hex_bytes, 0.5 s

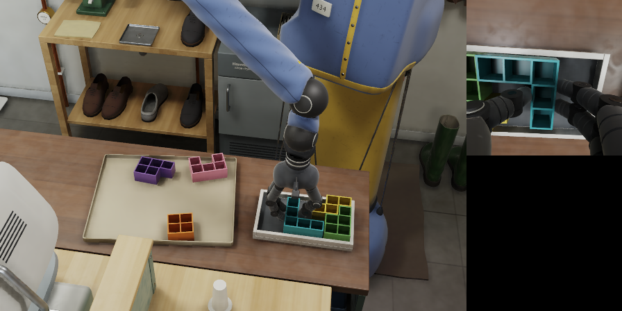R 160 1205 1077, -1 100 1, -99 -1 16, 28, tips 0 -27 176, 15 24 178, -15 23 178. Base. Camera 1266, 0 68 73, 100 -1 0

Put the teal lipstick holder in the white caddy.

8047F5873800800800EA1800800800800800800800800800800800800
